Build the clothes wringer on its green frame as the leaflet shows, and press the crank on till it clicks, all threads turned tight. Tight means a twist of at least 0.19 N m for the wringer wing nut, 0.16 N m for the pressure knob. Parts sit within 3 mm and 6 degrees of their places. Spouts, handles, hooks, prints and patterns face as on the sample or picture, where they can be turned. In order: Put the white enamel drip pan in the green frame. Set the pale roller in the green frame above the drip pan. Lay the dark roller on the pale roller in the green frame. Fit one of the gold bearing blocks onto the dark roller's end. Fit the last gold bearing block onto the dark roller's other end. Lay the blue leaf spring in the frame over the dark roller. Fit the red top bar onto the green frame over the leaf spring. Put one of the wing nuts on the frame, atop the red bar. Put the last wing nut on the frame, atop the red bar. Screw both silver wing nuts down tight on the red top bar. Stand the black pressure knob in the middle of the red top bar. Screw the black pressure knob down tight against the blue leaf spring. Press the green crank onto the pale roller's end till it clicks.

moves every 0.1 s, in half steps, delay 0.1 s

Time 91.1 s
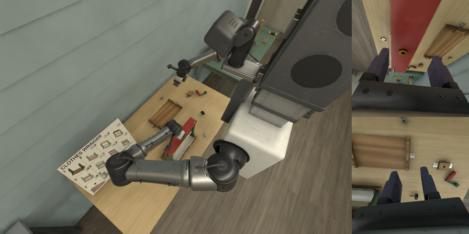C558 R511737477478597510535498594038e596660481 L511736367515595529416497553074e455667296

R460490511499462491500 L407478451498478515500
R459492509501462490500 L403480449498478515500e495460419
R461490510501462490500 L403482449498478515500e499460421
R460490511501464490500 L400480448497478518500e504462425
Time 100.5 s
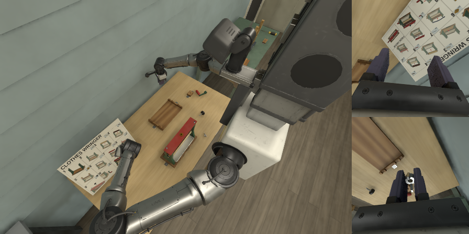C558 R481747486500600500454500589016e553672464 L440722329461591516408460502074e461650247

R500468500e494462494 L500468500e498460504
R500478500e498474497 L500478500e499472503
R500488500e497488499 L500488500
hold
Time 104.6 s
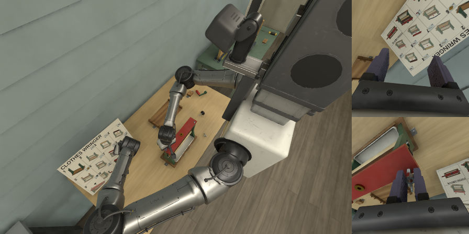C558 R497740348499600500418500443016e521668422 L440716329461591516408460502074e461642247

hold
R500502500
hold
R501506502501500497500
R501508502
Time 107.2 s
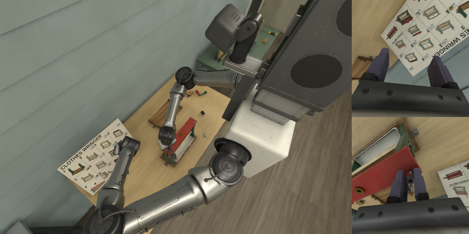C558 R498743349501600500418501443016e522669421 L440716329461591516408460502074e461642247

R497500502
R499500498
R498502497
hold
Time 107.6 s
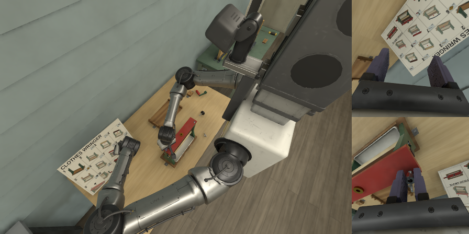C558 R497743349501600500417501444016e522669422 L440716329461591516408460502074e461642247

R499502498
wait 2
R499506498501500502500
R500510500502508503500
R498508501501546502500
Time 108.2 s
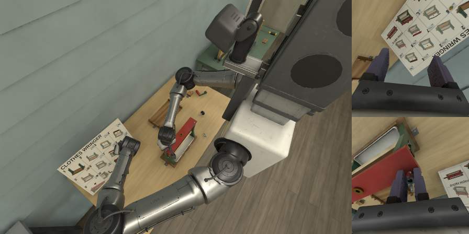C558 R497744349501600501417501444016e522669421 L440716329461591516408460502074e461642247

R497502499499588503500
R497500499499610503500
R497500499499616503500
R497500499499618503500
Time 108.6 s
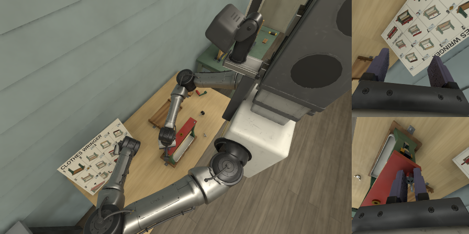C558 R497745349500600502400500490016e524674422 L440716329461591516408460502074e461642247

R497500499499618503500
R497500499499618503500
R496500500499618503500
R496500500499618503500
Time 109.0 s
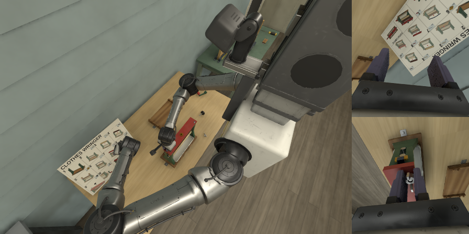C558 R498745349500600501426499567016e528682422 L440716329461591516408460502074e461642247

R496500500500616504500
R497500502500618504500
R497500502501618502500
R497500502501618502500
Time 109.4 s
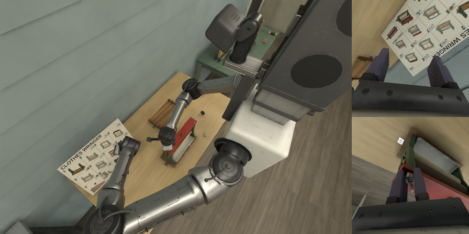C558 R498745349500600501498499600016e534691421 L440716329461591516408460502074e461642247

R497500502501616502500
R497500502501616502500
R498500504501616502500
R498500504501616502500
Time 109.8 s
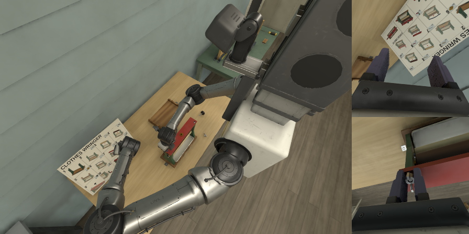C558 R497745349500600501573499568016e540700418 L440716329461591516408460502074e461642247

R498500504501618502500
R498500504501616502500
R499502505501608502500
R500502504501572502500
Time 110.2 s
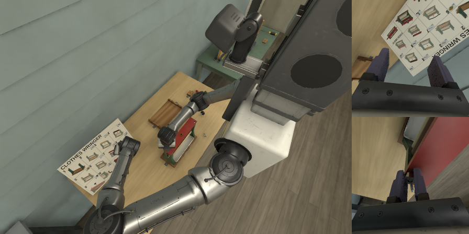C558 R497744348500600500600500493016e547709412 L440716329461591516408460502074e461642247

hold
hold
hold
R500502504502500499528
hold
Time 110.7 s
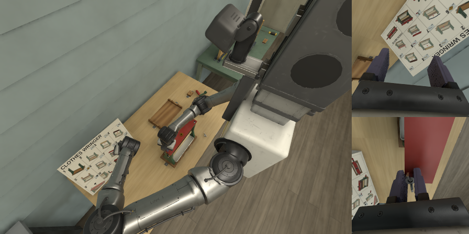C558 R497744348500600500592500462016e550712409 L440716329461591516408460502074e461642247

hold
hold
hold
hold
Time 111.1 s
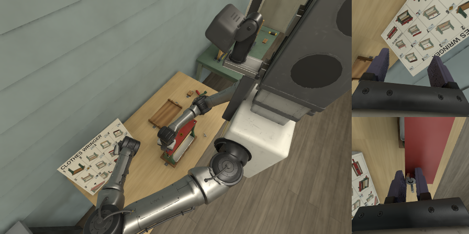C558 R497745349500600501592500461025e550712409 L440716329461591516408460502074e461642247

hold
hold
R500498500
R499492498
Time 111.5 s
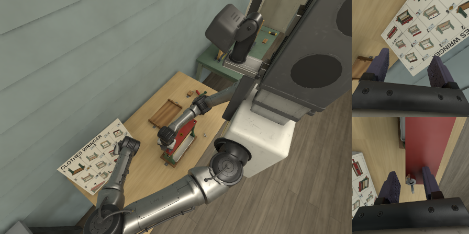C558 R497745349500600501592500462044e550712409 L440716329461591516408460502074e461642247

R500484500500498500492
R503472501
R508462502
R519458505500496500500
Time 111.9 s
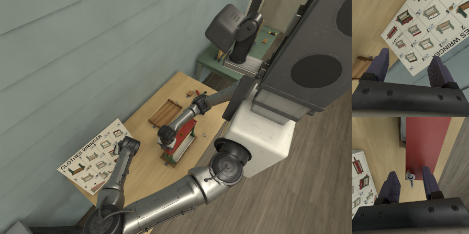C558 R498741349500600501593500463044e550712409 L440716329461591516408460502074e461642247

R536458509500492500500
R557466512500486500500e515502533
R573478516500482500500
R586498522500478500500
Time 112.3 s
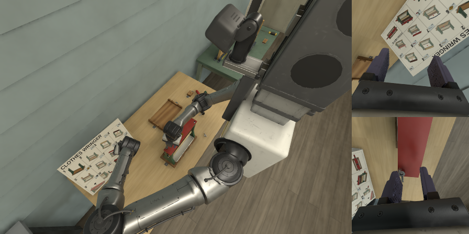C558 R506733351499600501595501469036e551711413 L440716329461591516408460502074e461642247

R594512527499476498500
R597528532499474498500
R592536535502474499500
R591544538502474499500
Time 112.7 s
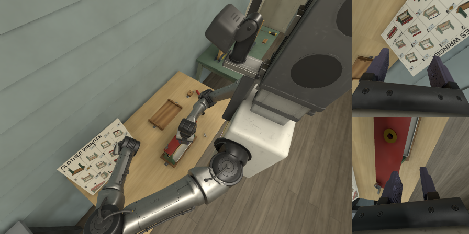C558 R525736357499600500599501486036e561714423 L440716329461591516408460502074e461642247

R589550539499474498500
R586554541499474498500
R581556544500474500500
R573562547500474500500e568480562
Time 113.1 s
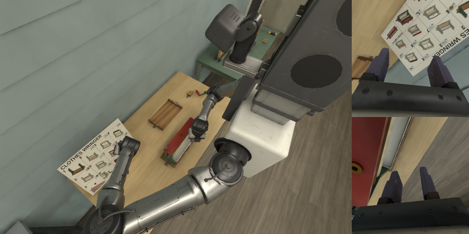C558 R544746365500600500600500505036e576715436 L440716329461591516408460502074e461642247

R565566552500476500500e564474559
R555570555499476498500e561470554
R550574559499474498500e558470549
R545578562500474500500e552470543
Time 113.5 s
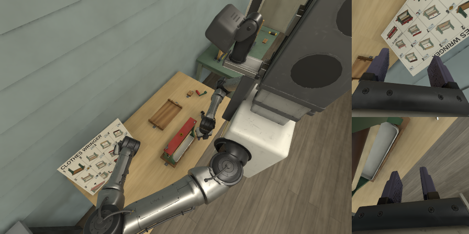C558 R556760376500600500597500523036e590710448 L440716329461591516408460502074e461642247

R541578564500474500500e546470537
R540574562500476500500e542472531
R536572560500476500500e536476525
R533562550500480500500e527482517
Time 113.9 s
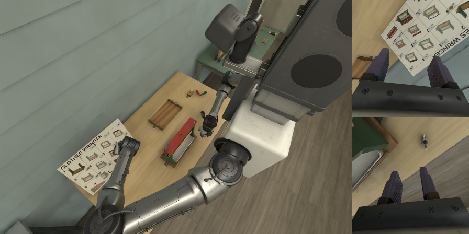C558 R565776389500600500592500540036e600704456 L440716329461591516408460502074e461642247

R527550540500484500500
R517534527500490500500
R511522519500492500500
R505510509
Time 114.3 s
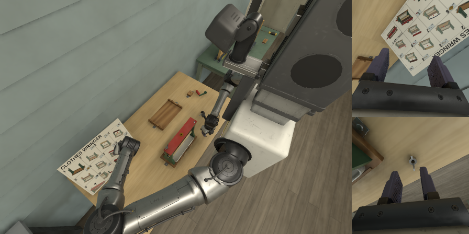C558 R570785396500600500587500549036e605701459 L440716329461591516408460502074e461642247

hold
hold
hold
R500506500
R500514500
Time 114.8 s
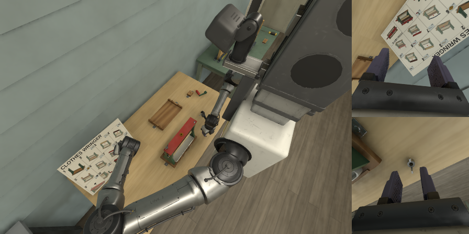C558 R570786397500600500586500550036e606700459 L440716329461591516408460502074e461642247

R500522500501502497500
R500528500
R500536500
R501538502
